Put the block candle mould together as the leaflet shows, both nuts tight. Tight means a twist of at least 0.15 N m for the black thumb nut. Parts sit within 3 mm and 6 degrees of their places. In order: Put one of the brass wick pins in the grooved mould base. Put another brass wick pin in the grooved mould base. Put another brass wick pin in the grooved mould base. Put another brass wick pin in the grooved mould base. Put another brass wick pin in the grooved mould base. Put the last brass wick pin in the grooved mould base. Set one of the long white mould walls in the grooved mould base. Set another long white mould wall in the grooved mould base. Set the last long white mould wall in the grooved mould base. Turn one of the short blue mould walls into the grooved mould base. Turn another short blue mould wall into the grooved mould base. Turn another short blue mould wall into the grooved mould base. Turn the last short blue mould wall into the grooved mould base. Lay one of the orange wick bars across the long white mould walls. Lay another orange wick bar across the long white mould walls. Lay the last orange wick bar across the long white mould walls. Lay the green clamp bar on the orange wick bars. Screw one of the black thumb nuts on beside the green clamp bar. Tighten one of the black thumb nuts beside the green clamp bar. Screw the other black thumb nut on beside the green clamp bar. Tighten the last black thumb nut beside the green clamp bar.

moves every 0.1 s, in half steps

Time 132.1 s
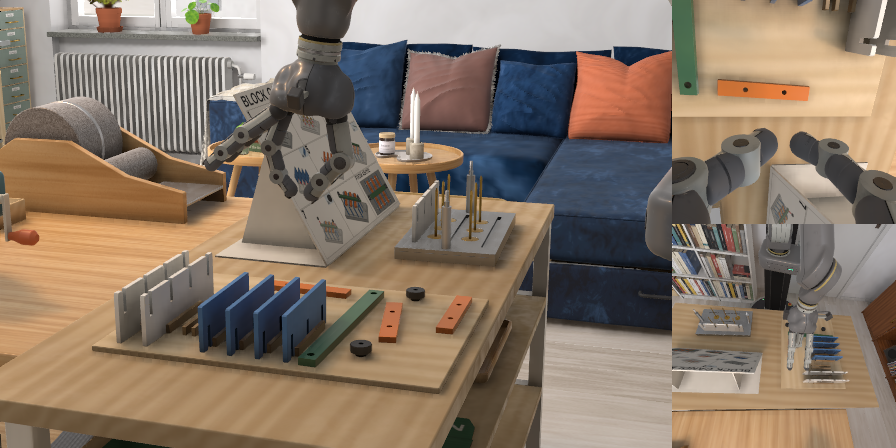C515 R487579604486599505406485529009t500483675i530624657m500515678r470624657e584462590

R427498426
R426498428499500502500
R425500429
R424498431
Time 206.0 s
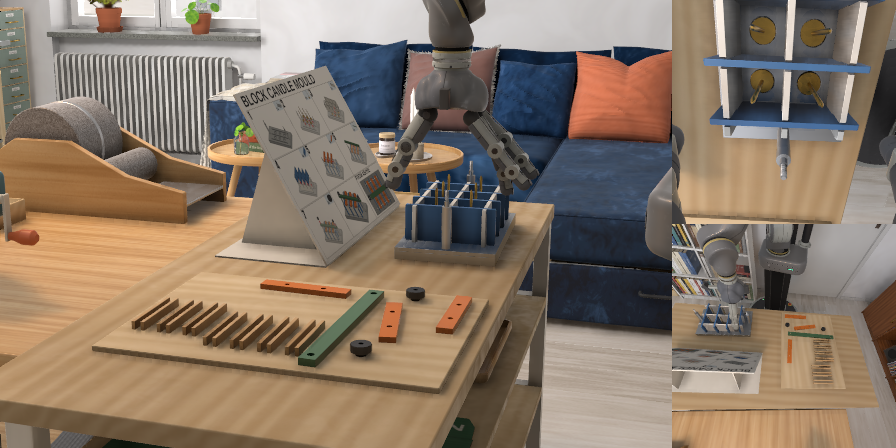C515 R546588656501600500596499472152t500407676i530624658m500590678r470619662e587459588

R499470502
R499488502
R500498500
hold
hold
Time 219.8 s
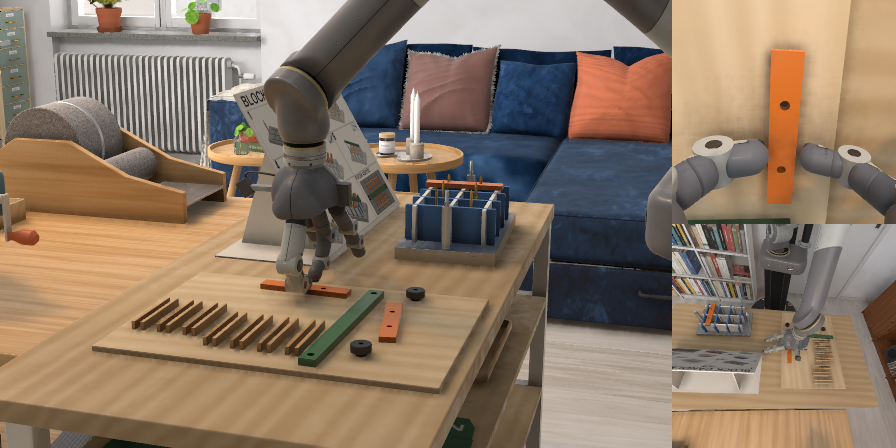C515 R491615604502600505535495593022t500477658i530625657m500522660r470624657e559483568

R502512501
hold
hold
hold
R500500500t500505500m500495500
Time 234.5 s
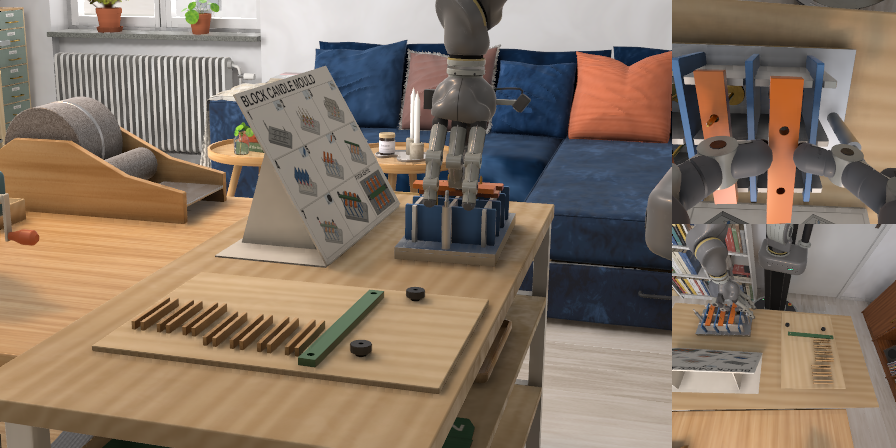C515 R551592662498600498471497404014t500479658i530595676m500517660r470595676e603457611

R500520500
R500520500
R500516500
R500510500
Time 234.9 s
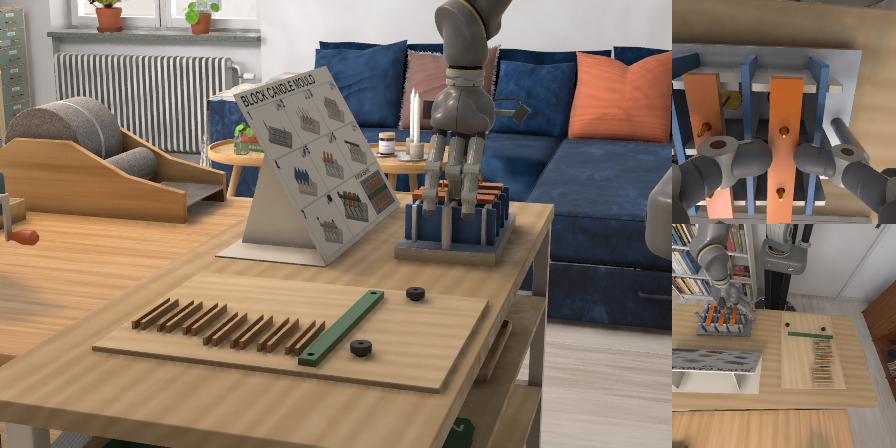C515 R551596662498600498471497404014t500479658i530595676m500517660r470595676e601458613

R501506498
hold
R500502500
hold
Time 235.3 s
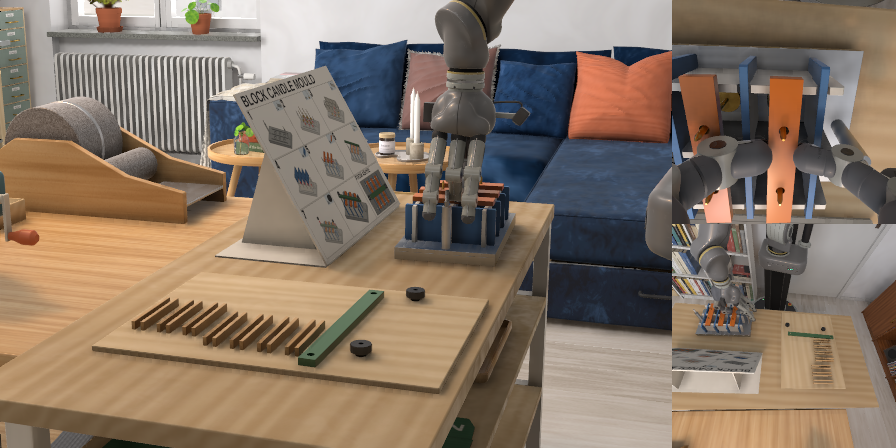C515 R551597662498600498471497404014t500479658i530595676m500517660r470595676e601458613

hold
Rt500504498m500493497
Rt500501499m500497499
Rt500499500m500501500
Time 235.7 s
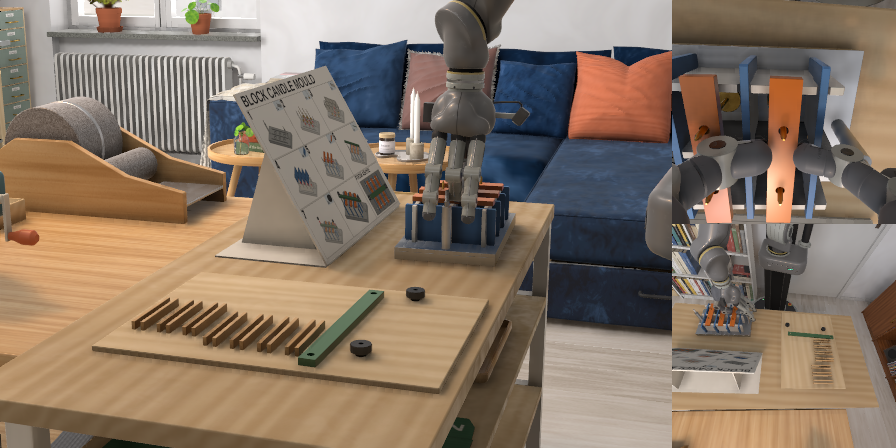C515 R551597662498600498471497404014t500479658i530595676m500517660r470595676e601458613

Rt500498500m500502500
Rt500496500m500504500
hold
hold
Rt500498500
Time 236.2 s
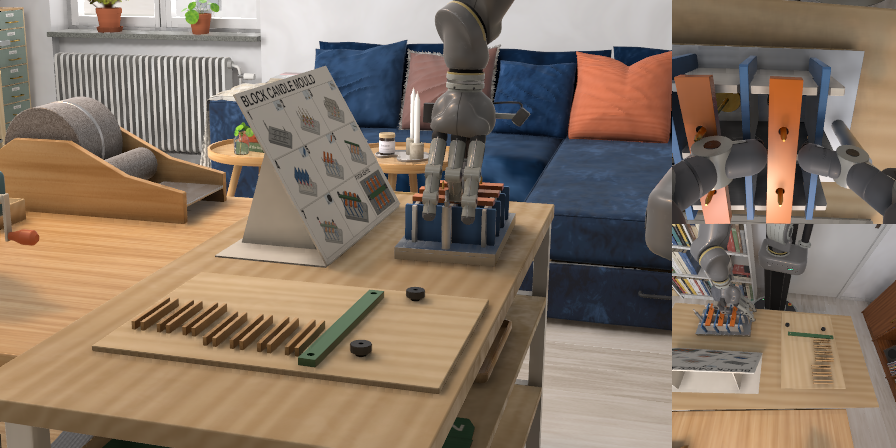C515 R551597662498600498471497404022t500476658i530595676m500521660r470595676e601459613

R500496500t500499500
R500476500
R498456496500502500500t500501500i500511494m500501500r500511494
R490442481500510500500i500517491r500519489
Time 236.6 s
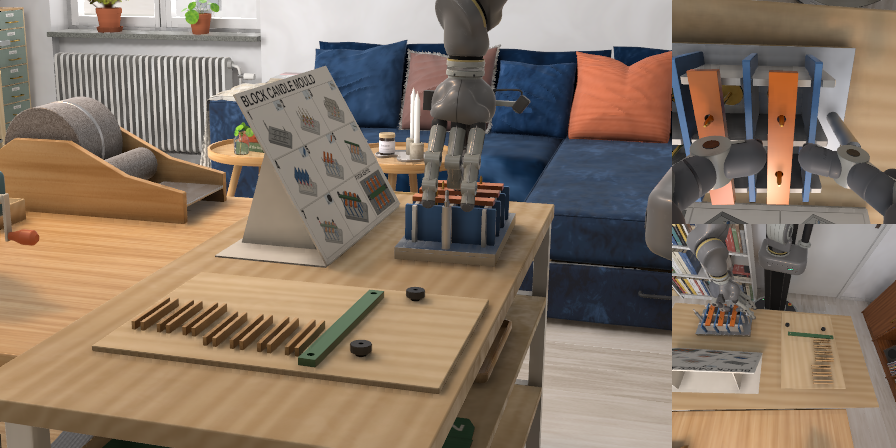C515 R550591661498600498469497405022t500475658i530600674m500521660r470600674e603457611

R482440462498518499500i500517490r500520488
R472458445498528499500i500516489r500518488
R466482434500534500500i500513490r500512491
R465500429500536500500i500511491r500508494
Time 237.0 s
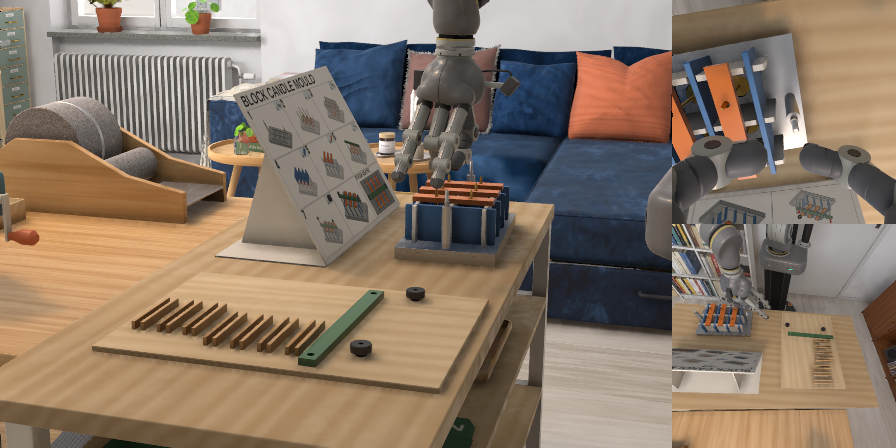C515 R544583648497600498449497414022t500476658i530619661m500521660r470622659e607453602

R463508428498536499500r500503497
R463512428497536501500
R465514429499536502500i500502499r500502498
R465514429499536502500
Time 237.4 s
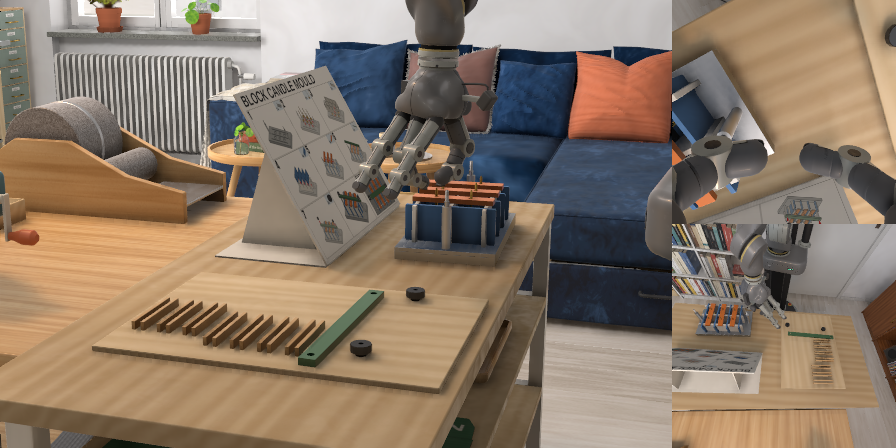C515 R536586632497600499427497432022t500476658i530625657m500522660r470624657e604453597

R465514429497534501500
R465514429498534499500
R465512429500536500500
R463512428499536502500
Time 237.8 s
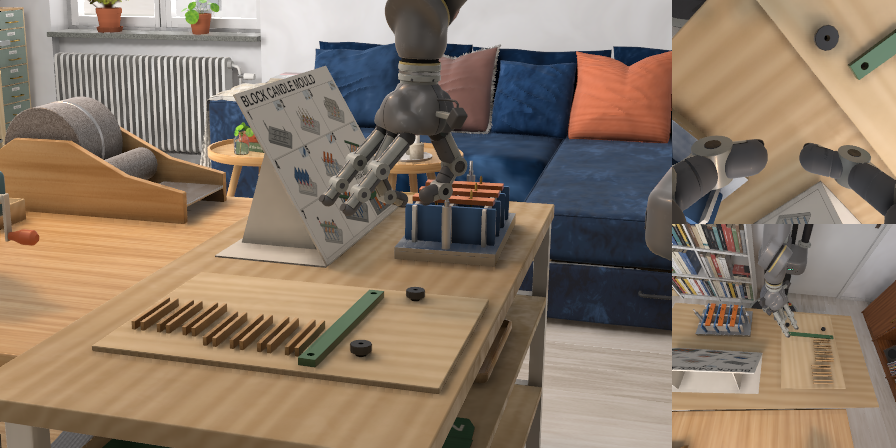C515 R529589618497600499413497452022t500476658i530625657m500522660r470625657e600454593

R465514429499536502500
R466514430499536502500
R465514429499536502500
R465512429499536502500
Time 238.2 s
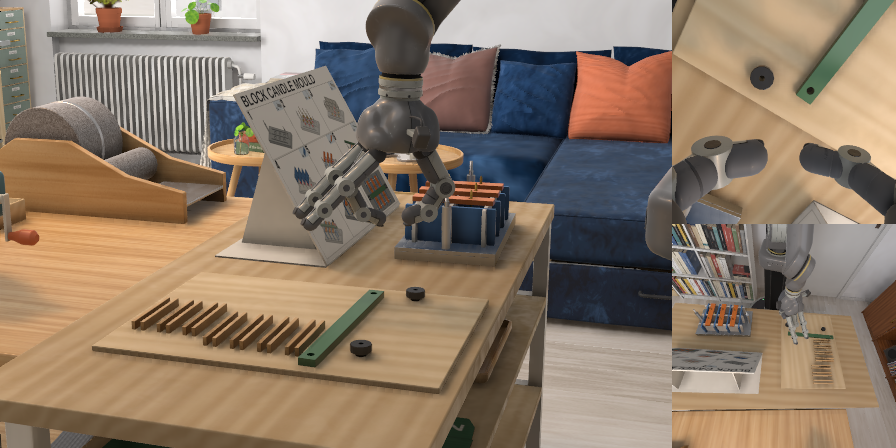C515 R519592600496600500402496482022t500476658i530625657m500522660r470625657e594456587

R463512428499536502500e472512464
R465514429499534502500
R463514428499534502500
R465514429499536502500
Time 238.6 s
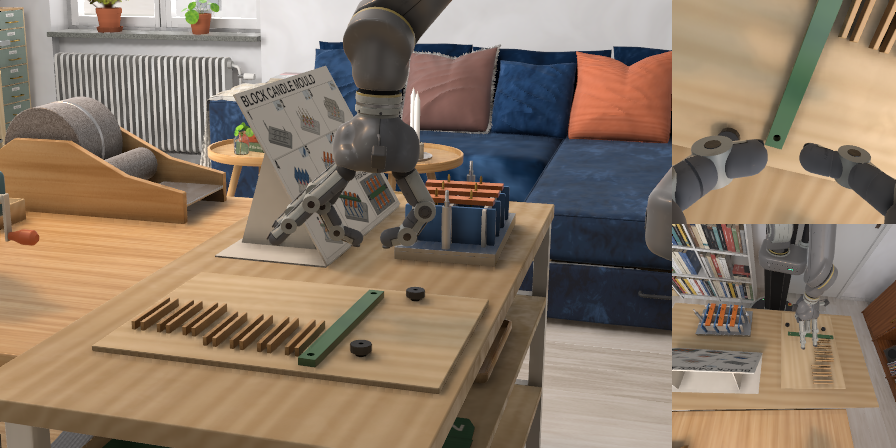C515 R511595584495600501401495509022t500476658i530625657m500522660r470625657e588459579

R465518429499536502500
R467532433499534502500
R471548442499530502500
R481552464499518502500
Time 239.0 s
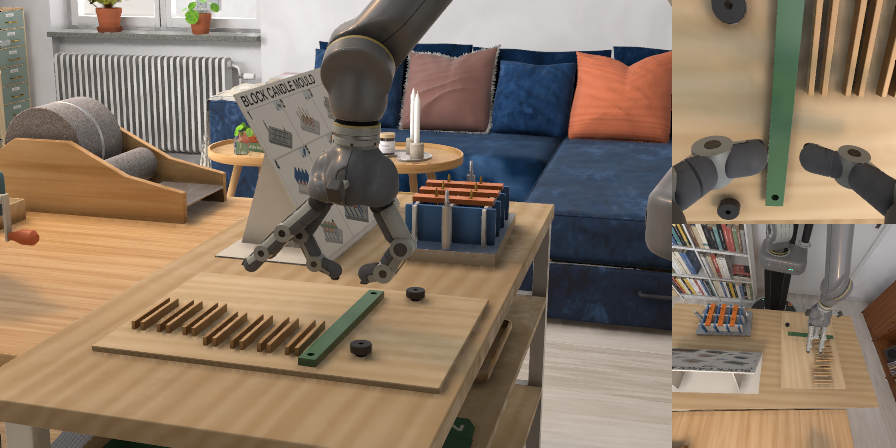C515 R504604570495600502406495533022t500476658i530625657m500522660r470625657e579464570

R492544486499506502500
R499524497
hold
R502498501500500500500
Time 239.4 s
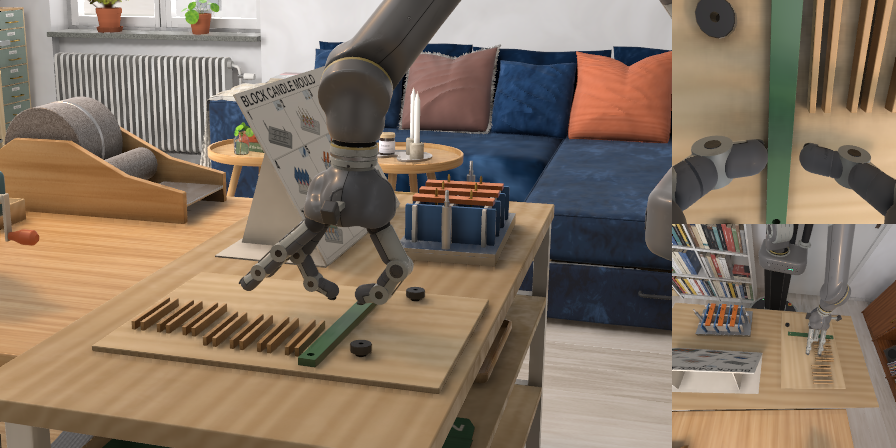C515 R504608569495600502406495534022t500476658i530625657m500522660r470625657e575467569

hold
hold
R502512501
R502526501
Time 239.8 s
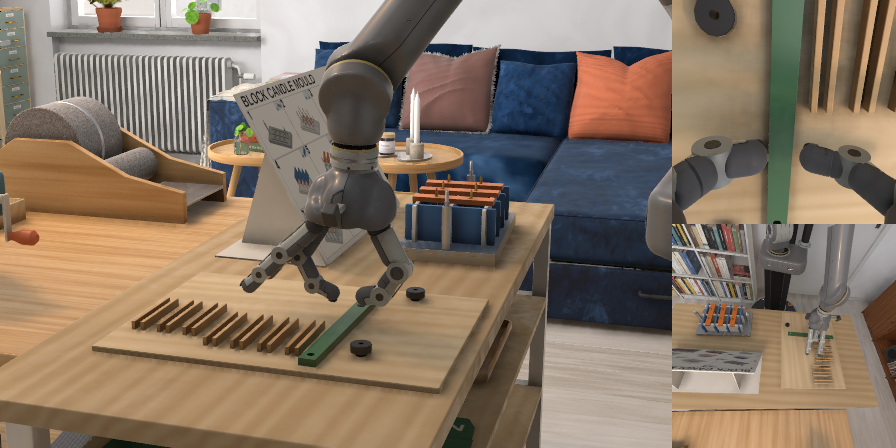C515 R504610570495600502406495534022t500476658i530625657m500522660r470625657e575468569

R499530502
R500528500
R500520500
R502510501
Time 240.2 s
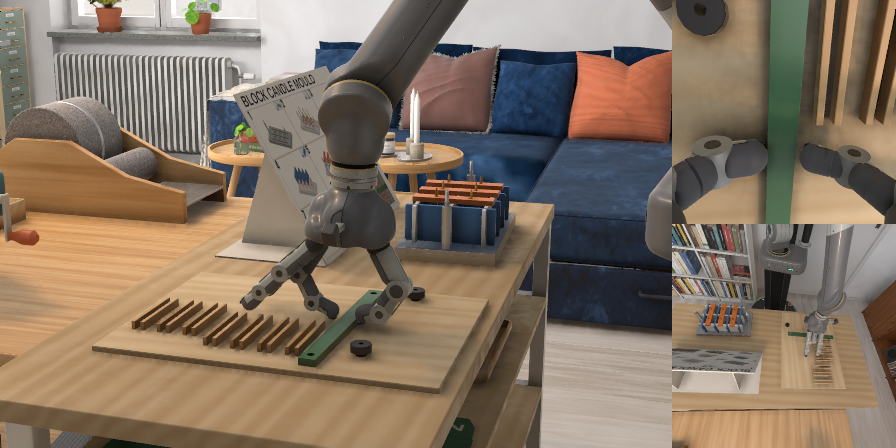C515 R504615570495600502406495534022t500476658i530625657m500522660r470625657e572471569

R502504501
hold
hold
Rt500504500m500496500
Rt500505500m500495500
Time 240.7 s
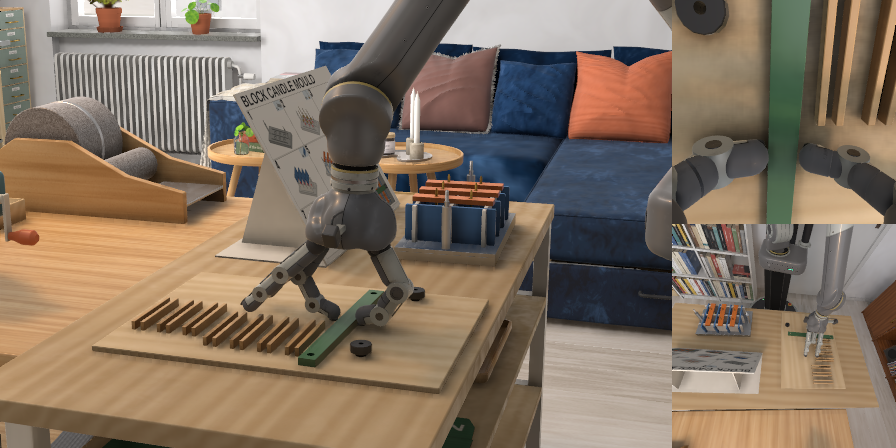C515 R504616570495600502406495534019t500477658i530625657m500520660r470625657e571471569

Rm500495500
Rt500504500m500495500
Rt500501499i500499501m500496498r500499501
Ri500496503m500495497r500494505
Rt500503498i500495504m500494497r500493506
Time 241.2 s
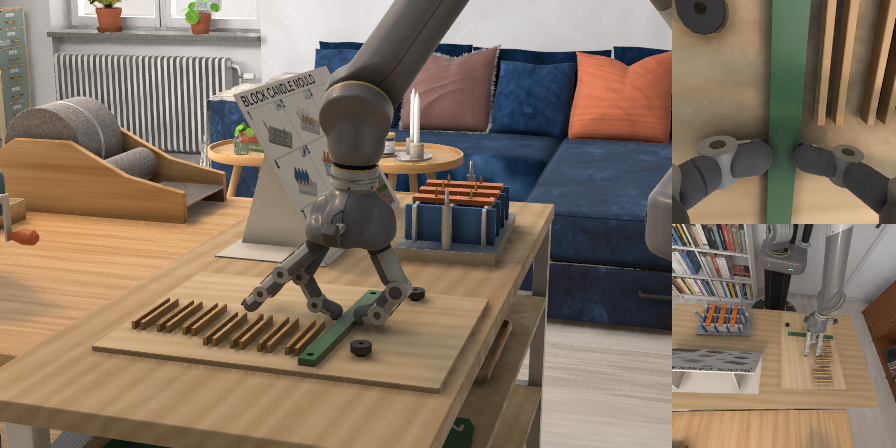C515 R504615570495600502406495534015t500479658i530622659m500517660r470622659e571471569

R500498500i500495504r500493506
R500496500i500493506r500494505
R500494500i500493505
R500492500t500504498i500494504m500494497r500497502
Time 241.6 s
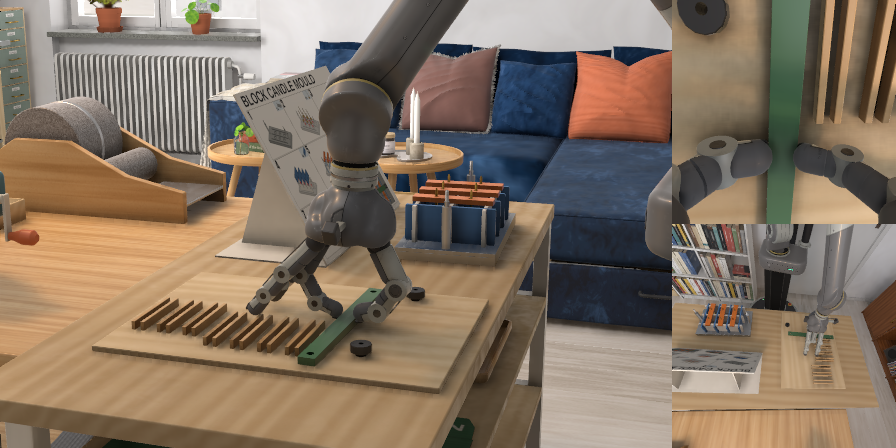C515 R504615570495600502406495534014t500479658i530616664m500517660r470615665e572470569

R500492500t500505498i500496503m500493497r500497502
R500490500i500493504m500492497r500497502
R500476500t500506497i500492505m500491496r500495503
R500460500m500490495r500494504
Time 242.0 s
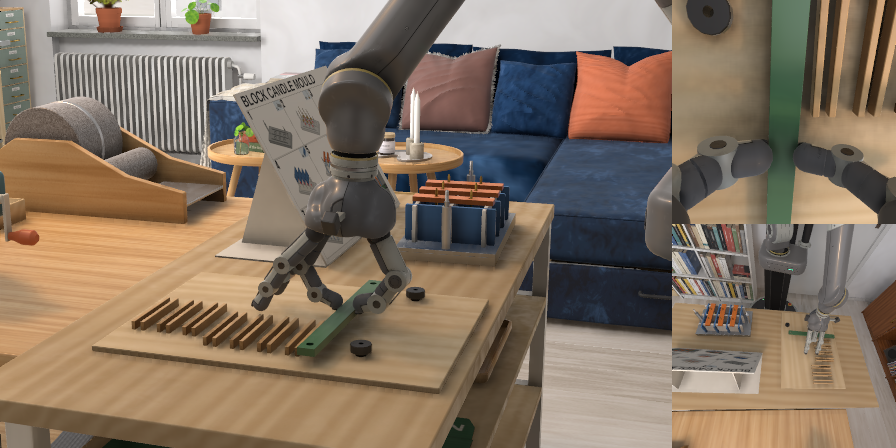C515 R504610570495600502406495534014t500479658i530607670m500517660r470611668e574469569

R502436504t500507497i500494504m500489495r500493504
R506416513t500508496i500494504m500489494r500493504
R514410531i500493504m500488494r500493504
R522418550498498499500r500493504
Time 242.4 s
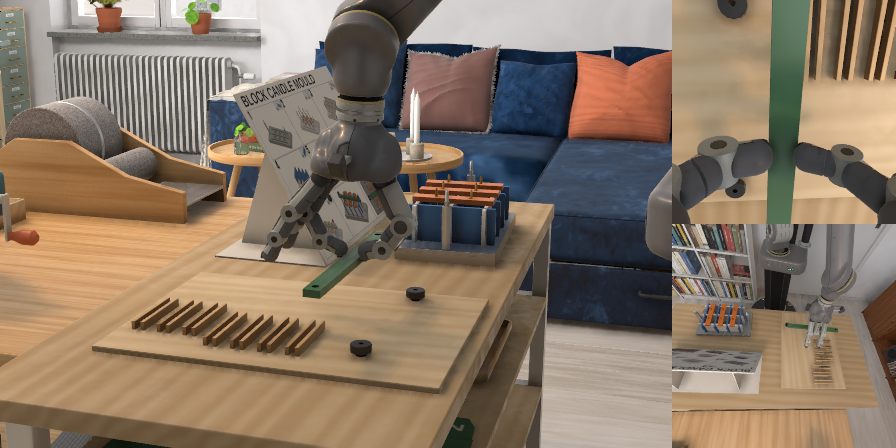C515 R506595573495600502406494534014t500480658i530601673m500517661r470604672e584461572

R528434567r500493503
R535448580i500497501
R538462586499498497500i500497501r500496502
R540474592i500496501r500498501
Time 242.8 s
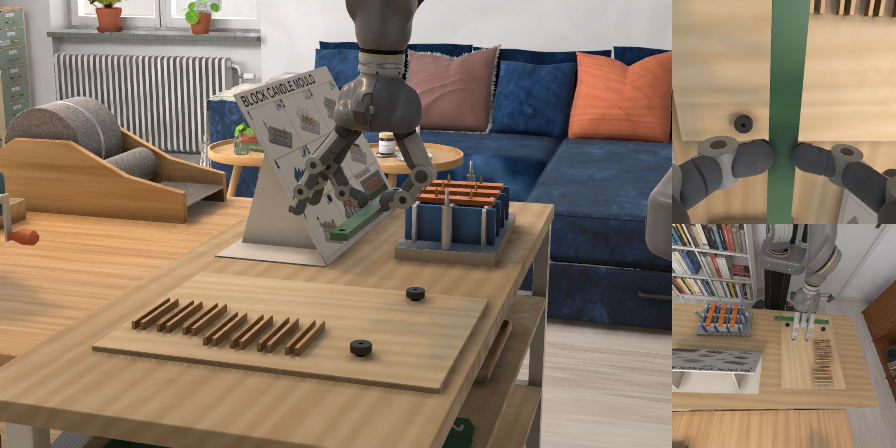C515 R513583590495600501406495532014t500480658i530597675m500517661r470597675e596455579

R539482594
R541488593499500497500
R541490593499498497500
R540494595
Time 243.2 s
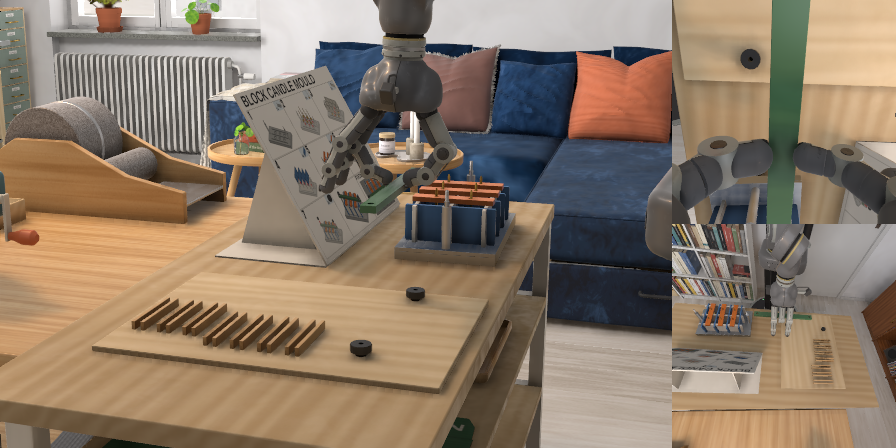C515 R523579613496600500405496531014t500480658i530594676m500517661r470595676e601453585

R542494596501498498500
R543492594
R541492593
R540492595499500497500
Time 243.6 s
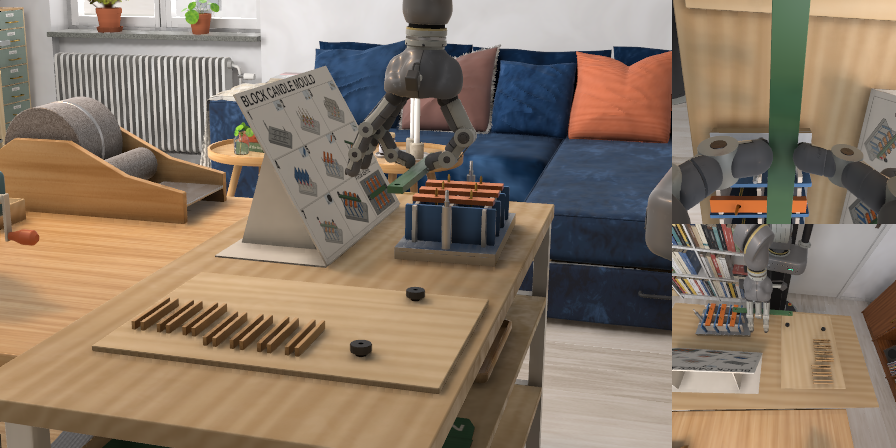C515 R533578634497600499405497530014t500480658i530594676m500517661r470595676e604452590

R540494595499498497500
R540494595
R541492593500498500500e492506523
R541492593
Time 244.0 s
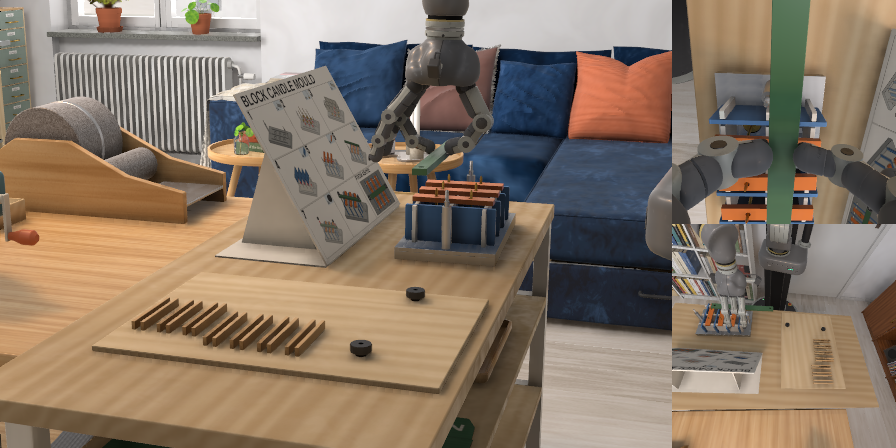C515 R542576655497600498404498529014t500480658i530594676m500517661r470595676e603453596

R540494595501498498500
R541494593
R539502585499500497500
R532514573
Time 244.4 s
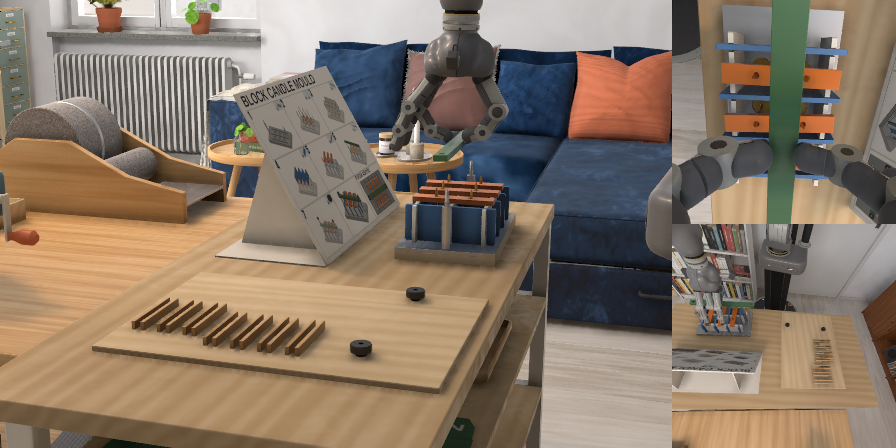C515 R551576675499600498404500528014t500480658i530594676m500517661r470595676e600456604

R520528546
R508534518
R501524503502498501500
R500510500
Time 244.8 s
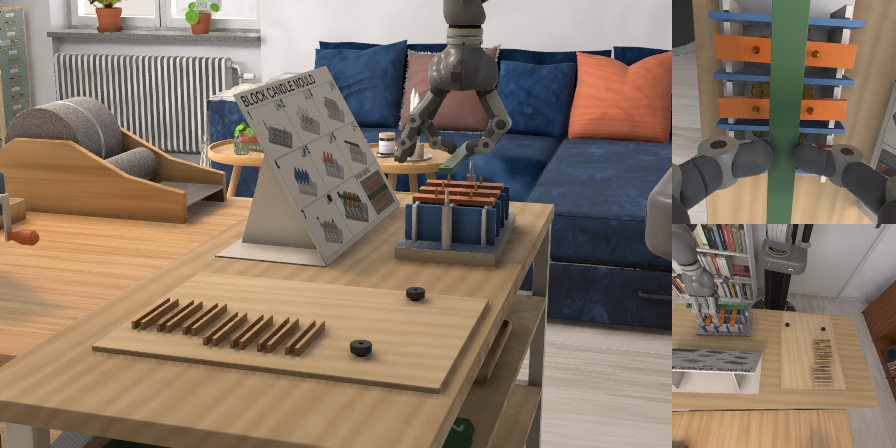C515 R552582679499600498404499527014t500480658i530594676m500517661r470595676e596459610

hold
R501500498
hold
hold
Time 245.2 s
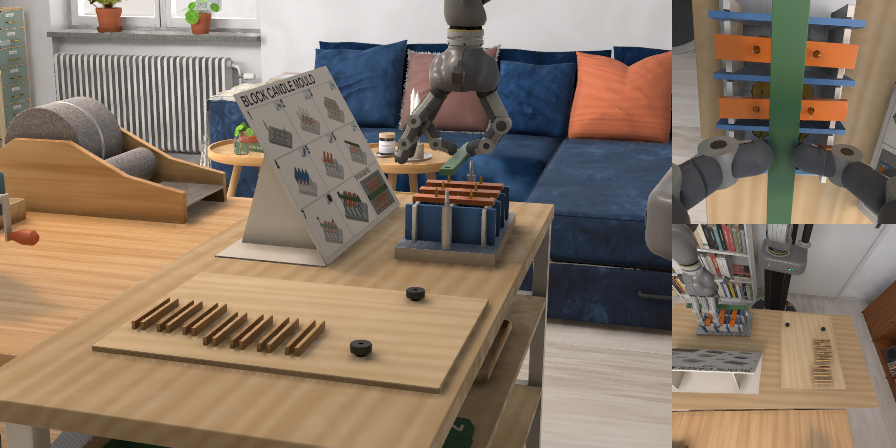C515 R553582679499600498404499527014t500480658i530594676m500517661r470595676e596459609

R500500500502502504500
R500502500505502507500
R502510501
R502520501502500501500
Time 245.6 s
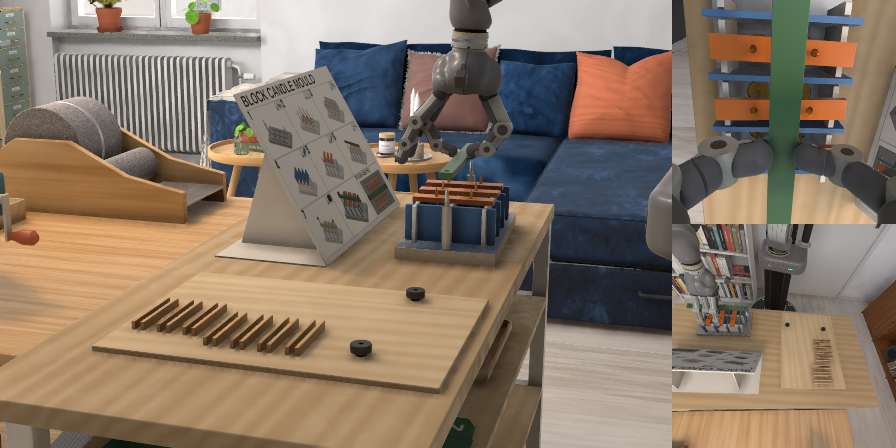C515 R553583679495600500404495528014t500480658i530594676m500517661r470595676e598458609

R500524500
R500520500
R500516500
R500516500
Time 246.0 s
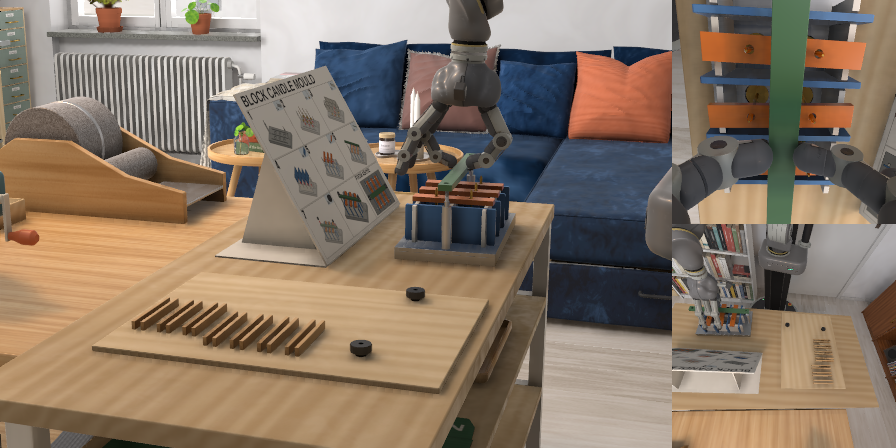C515 R553588680496600501404496528014t500480658i530594676m500517661r470595676e596460610

R500516500
R501516498
R500514500
R500512500
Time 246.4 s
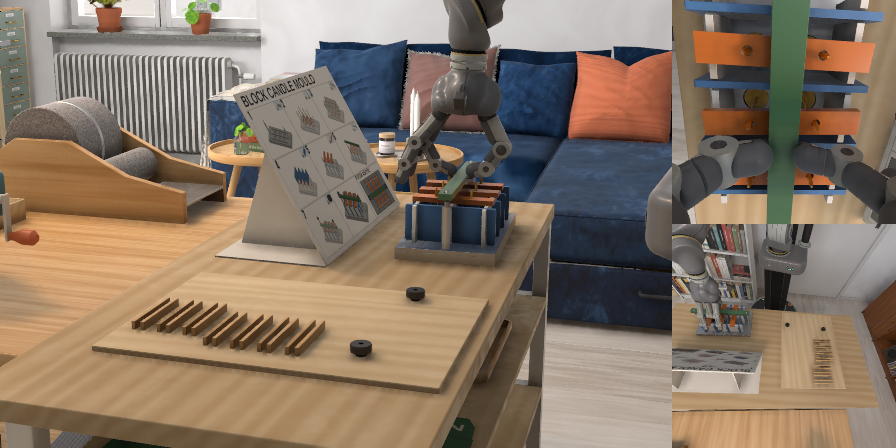C515 R553592680496600501404496528014t500480658i530594676m500517661r470595676e594461612

R500508500
R501506503
R499502502
R497500501
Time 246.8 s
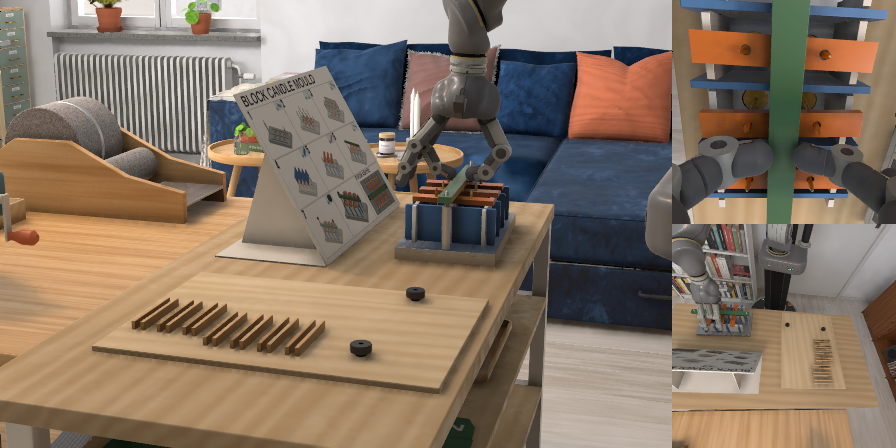C515 R553593680496600501404496528014t500480658i530594676m500517661r470595676e594462613

R497500498
R499500495
R500500496
R502500497
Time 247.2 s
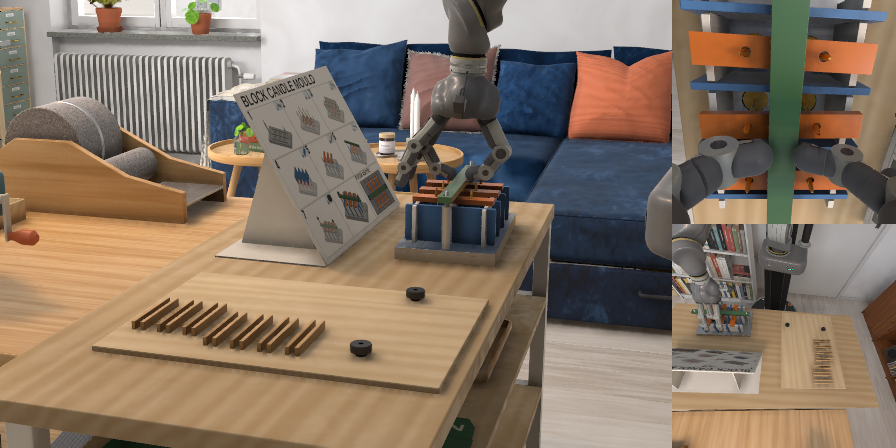C515 R553593679495600501404495528014t500480658i530594676m500517661r470595676e594461612

R504498498
R504500500
R501500503
R498500503
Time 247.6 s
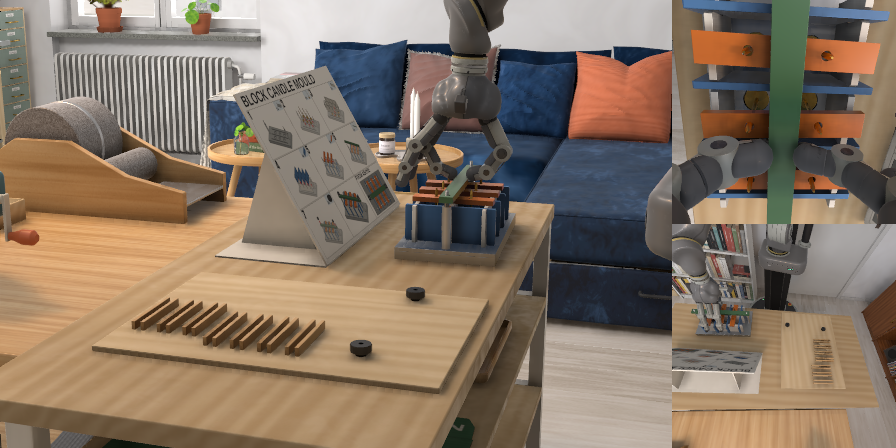C515 R553593680495600501404495528014t500480658i530594676m500517661r470595676e594461612

R499504502
R499508497
R499508497
R500506500
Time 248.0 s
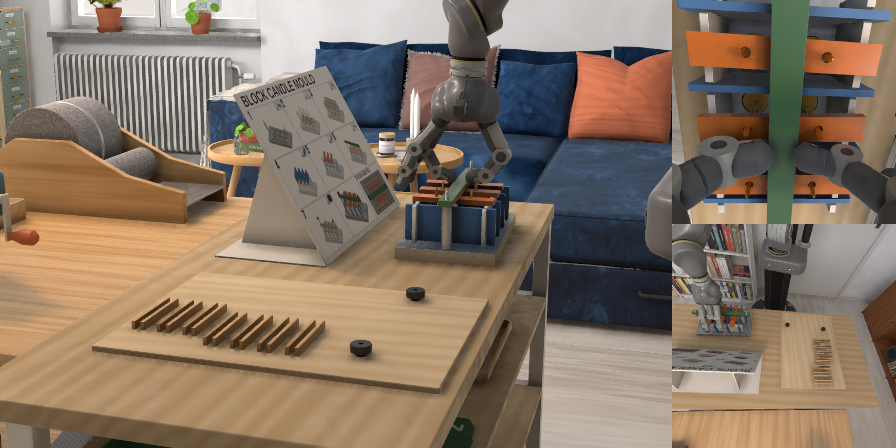C515 R553594679496600501404496528014t500480658i530594676m500517661r470595676e593462613

hold
R500500500
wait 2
Rt500504498m500494497
Rt500499500m500499500
Rt500498500m500502500
Rt500497500m500503500
Rt500496500m500505500
Rt500497500i500513494r500513493
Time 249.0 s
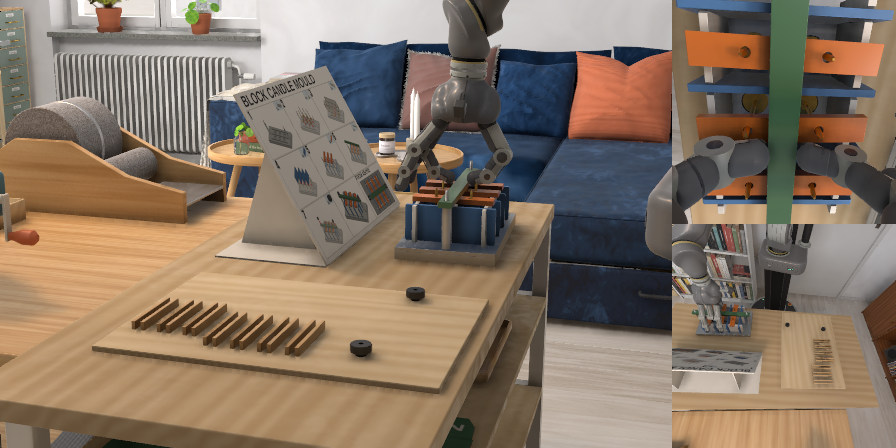C515 R553595679496600501404496528019t500477658i530594676m500519661r470595676e593462613

Rt500499500i500520489r500520489
Ri500517490r500520488
R500490500i500516489r500517488
R500472500i500511492r500511491
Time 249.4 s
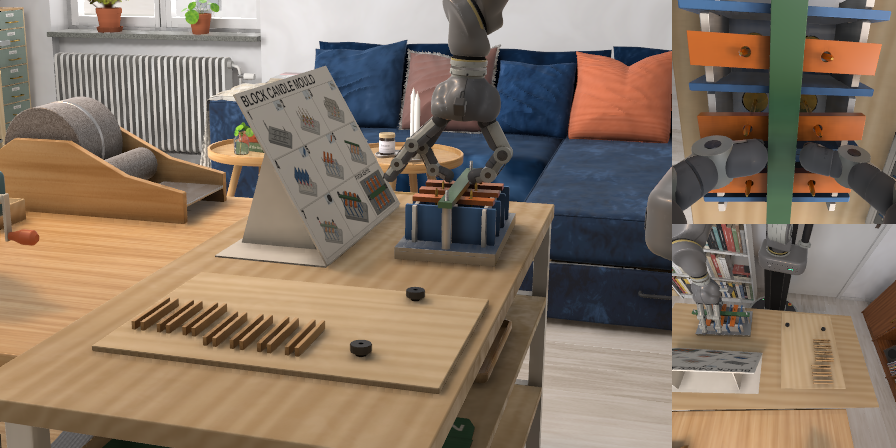C515 R553593679496600501404496528022t500476658i530616663m500522661r470618662e594462613

R500460500i500510492r500508494
R500460500i500506495
R500472500m500500499r500502498
R500488500
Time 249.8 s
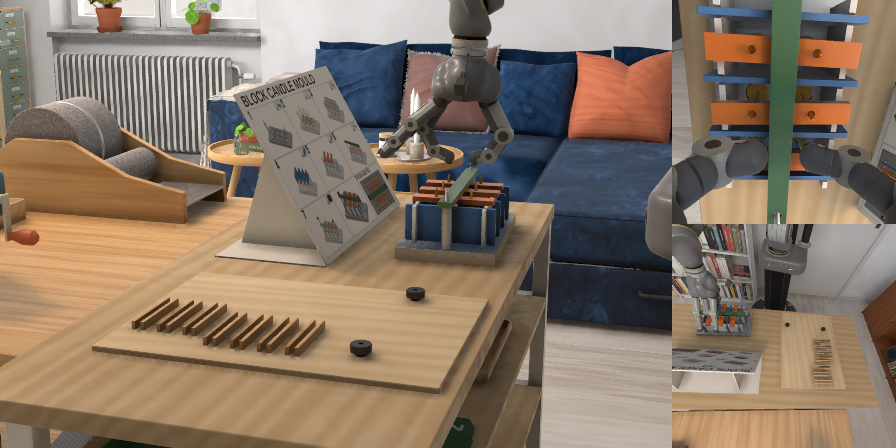C515 R553586679495600501404495528022t500476658i530624657m500522660r470624658e597459610

R500498500
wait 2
Rt500498502i500499501m500503503r500499501
Rt500483514i500491508m500517514r500491508
Rt500461521i500479515m500542520r500479515
